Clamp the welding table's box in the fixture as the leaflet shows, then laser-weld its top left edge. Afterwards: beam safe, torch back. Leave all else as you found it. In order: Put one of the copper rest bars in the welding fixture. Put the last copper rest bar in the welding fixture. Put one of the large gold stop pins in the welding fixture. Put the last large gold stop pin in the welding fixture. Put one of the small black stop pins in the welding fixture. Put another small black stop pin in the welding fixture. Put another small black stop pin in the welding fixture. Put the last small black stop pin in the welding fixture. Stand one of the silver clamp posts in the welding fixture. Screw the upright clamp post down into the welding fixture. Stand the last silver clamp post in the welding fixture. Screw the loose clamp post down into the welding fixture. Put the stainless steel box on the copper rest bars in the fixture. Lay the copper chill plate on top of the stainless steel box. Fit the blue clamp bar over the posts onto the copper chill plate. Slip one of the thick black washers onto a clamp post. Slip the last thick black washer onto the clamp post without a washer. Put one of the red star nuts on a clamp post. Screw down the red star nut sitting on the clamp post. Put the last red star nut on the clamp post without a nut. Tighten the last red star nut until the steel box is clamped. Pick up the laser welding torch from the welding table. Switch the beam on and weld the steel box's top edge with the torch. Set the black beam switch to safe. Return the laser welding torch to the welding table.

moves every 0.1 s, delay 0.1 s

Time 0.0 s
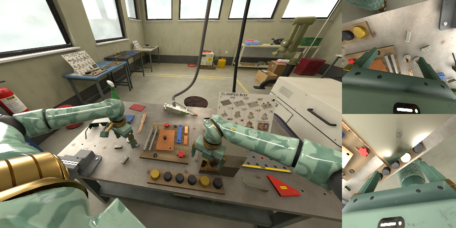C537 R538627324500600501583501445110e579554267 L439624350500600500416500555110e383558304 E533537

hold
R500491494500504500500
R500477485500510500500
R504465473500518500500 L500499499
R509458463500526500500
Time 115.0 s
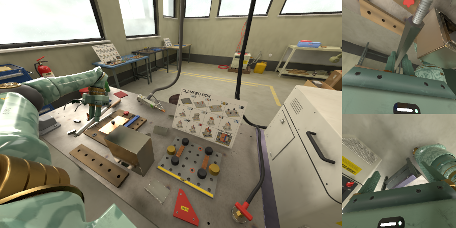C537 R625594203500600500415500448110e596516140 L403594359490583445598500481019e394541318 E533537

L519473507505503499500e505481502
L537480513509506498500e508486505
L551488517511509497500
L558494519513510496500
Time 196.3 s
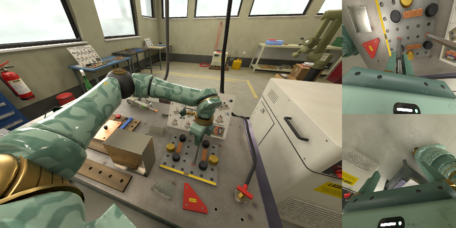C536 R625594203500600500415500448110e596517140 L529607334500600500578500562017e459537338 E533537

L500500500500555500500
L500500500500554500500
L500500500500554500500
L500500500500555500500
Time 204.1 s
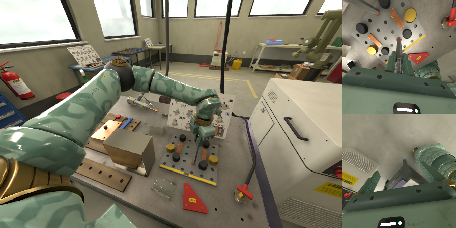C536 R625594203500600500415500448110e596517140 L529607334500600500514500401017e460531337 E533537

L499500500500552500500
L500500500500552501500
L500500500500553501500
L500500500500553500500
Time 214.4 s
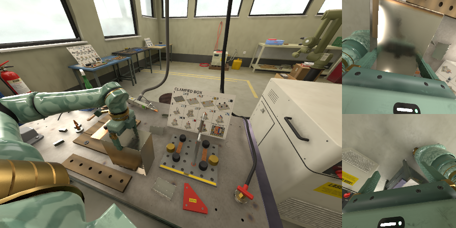C537 R625594203500600500415500448110e596516140 L450599336499600499531502595103e385546308 E533537

L509472506501514499500
L512485508501521499500
L512491508501525500500
L512494508501527500500
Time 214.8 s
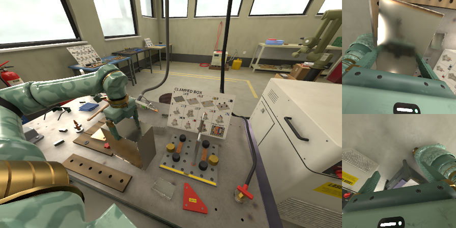C537 R625594203500600500415500448110e596516140 L453590339500600499553501585103e388542312 E533537

L513495509500527500500
L514496509500527501500
L514496509501527501500
L513496509501527500500
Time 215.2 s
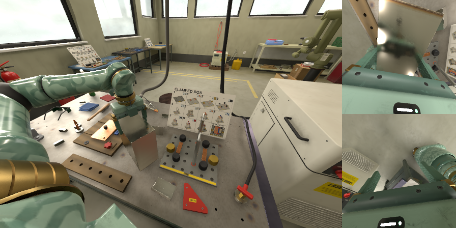C537 R625594203500600500415500448110e596516140 L459590343499600499583501556103e393539317 E533537

L513496509501527500500
L513496509501527501500
L513496509501527501500
L514496508500527500500
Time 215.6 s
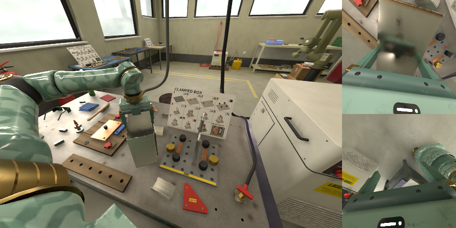C537 R625594203500600500415500448110e596516140 L464590347499600500598501518103e398536321 E533537

L513496508500527500500
L513496509501527500500
L513496509501527500500
L514496509501528500500
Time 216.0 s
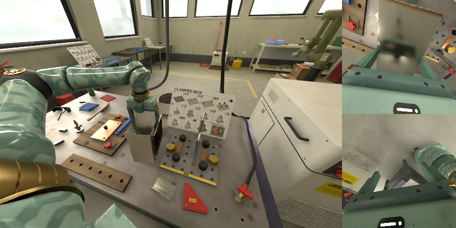C537 R625594203500600500415500448110e596516140 L470591351500600500597500476103e404534325 E533537

L513496509501527501500e515492508
L513496509501527501500e515490507
L513496508501527500500e516491507
L514495509501527500500e514492506
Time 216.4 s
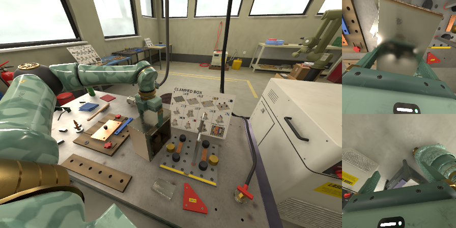C537 R625594203500600500415500448110e596516140 L476591355500600499578500438103e410531328 E533537

L513496509501527500500e514494506
L513496509501527500500e514496506
L513496508501527500500e516495506
L514495508501527500500e517494506
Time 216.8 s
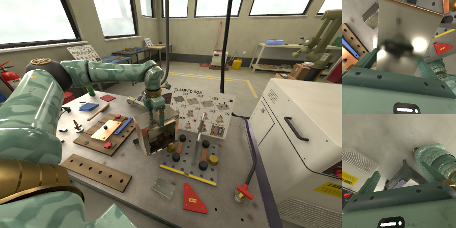C537 R625594203500600500415500448110e596517140 L482592360500600500546500411103e417529331 E533537

L513496509501527500500e516494505
L513496509501528500500e514495504
L513496508501527500500e515495504
L514495507501527500500e516495504
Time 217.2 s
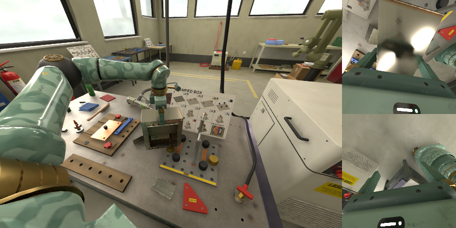C537 R625594203500600500415500448110e596516140 L487592363500600499505499400103e423528333 E533537

L515496506501526500500e516497504
L519497503501520500500e518497504
L526497499501513499500e523497505
L533498493501506499500e526498505
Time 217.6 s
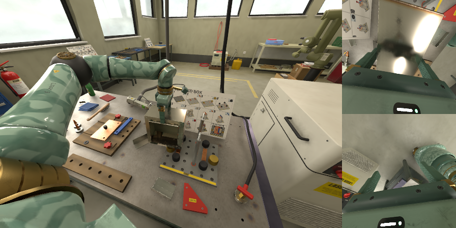C537 R625594203500600500415500448110e596516139 L495592366500600500472500404103e432527335 E533537

L537499487e530499505
L539498485500500499500e530500503
L538497486499500497500e527500502
L537497487499500496500e526501501
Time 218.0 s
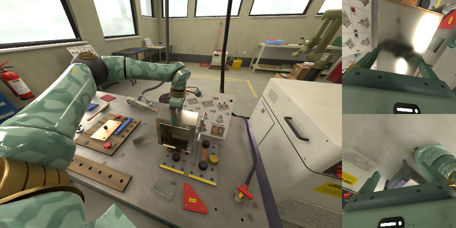C537 R625594203500600500415500448110e596516140 L510594361501600499468500405103e444528337 E533537

L534497487500500497500e526503501
L529498487500500498500e522503500
L522499488500500497500e514503500
L512498492e508501500
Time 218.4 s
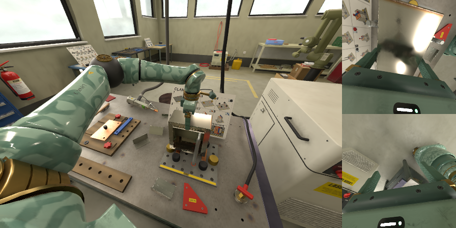C537 R624594203500600500415499448110e596516140 L524595356505600498469499405103e453530337 E533537

L503497496e504499500
Le500496499
hold
hold
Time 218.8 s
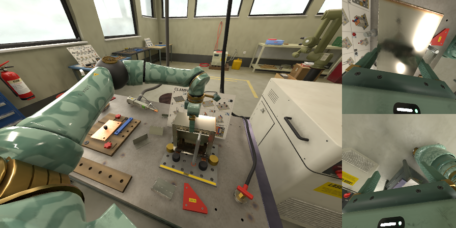C537 R625595203499600500415499448110e596517140 L526596355507600498469500405103e454530337 E533537

hold
hold
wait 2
L499494498
hold
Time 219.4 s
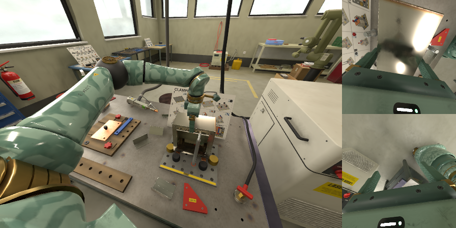C537 R625595203499600500415499448110e596517140 L526596355507600498469500405103e454530337 E533537

hold
hold
L500496499
L501498499
L501500498500501499500
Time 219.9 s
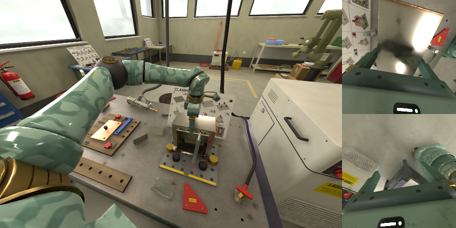C537 R625595203500600500415500448110e596517140 L526597355507600498469500405103e454530337 E533537

L501500498
L500500498
L501501498
L500501498
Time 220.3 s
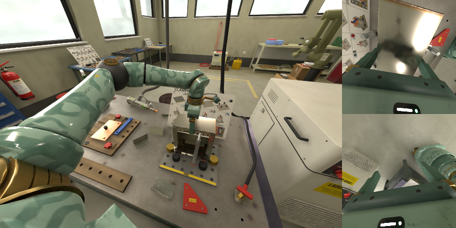C537 R625595203500600500415500448110e596517140 L527599355507600497468500405103e454532337 E533537

L497498499
L494496501
L494496501
L495497500
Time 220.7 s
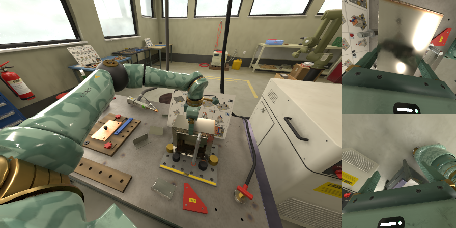C537 R625595203499600500415500448110e597517140 L526600355507600498468500405103e453532338 E533537

L497498499501500501500
L500497499501500503500
L503497498501500504500
L504497497502500503500
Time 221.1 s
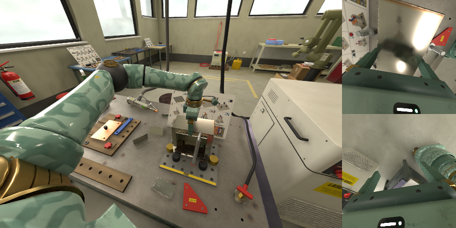C537 R625595203499600500415499448110e596517140 L526601355505600498468500405103e454532337 E533537

L504497497502500503500
L503497498501500503500
L504497498501500503500
L503497497
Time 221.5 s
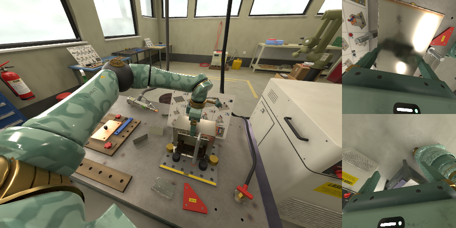C537 R625595203499600500415499448110e596517140 L528602354501600500468500405103e459532337 E533537

L502498497
L501500498
L500501499
L500501499
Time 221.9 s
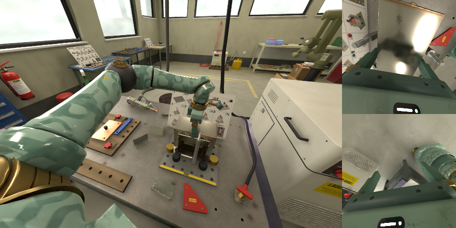C537 R625595203499600500415499448110e596517140 L529604354500600500468500405103e460533337 E533537

L500499499
hold
hold
L500502499500500500510
hold
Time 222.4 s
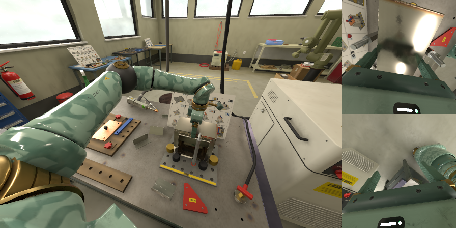C537 R625595203500600500415500448110e597517140 L529604354500600500468500405103e461533337 E533537

hold
L499498500
L499485500
L499471500
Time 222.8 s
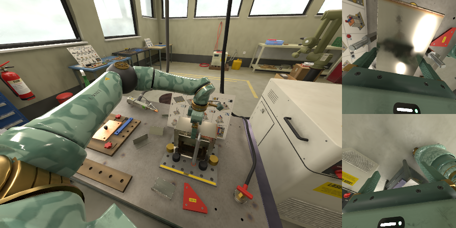C537 R625595203499600500415499448110e597517140 L529604354500600500468500405110e460532337 E533537

L500465499
L500465499
L500464500
L499466500
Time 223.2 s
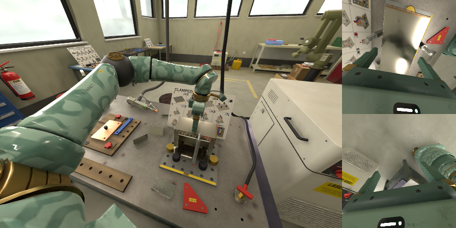C536 R625595203500600500415500448110e597517140 L529590354500600500468500405110e459524335 E533537

L499478500
hold
hold
hold
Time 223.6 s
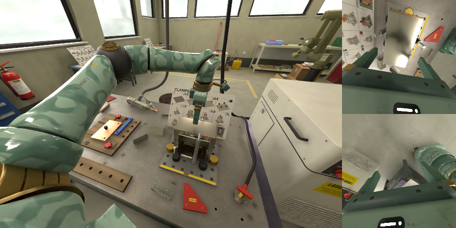C536 R625595203500600500415500448110e597517140 L529582354500600500468500405110e459521335 E533537

hold
L500499499
B499502498
B498509491
B496519480
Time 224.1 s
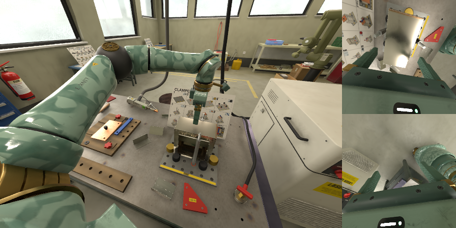C536 R625595203499600500415499448110e595517140 L529582354500600500468500405110e459521335 E533537

B493529470
B491538462
B490545455
B490550449
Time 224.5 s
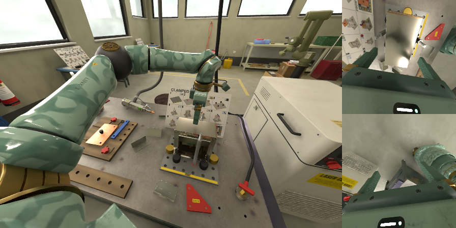C536 R625595203499600500415499448110e592517139 L529582354500600500468500405110e459521336 E533537

B490552447
B489552447
B489550450
B490546453
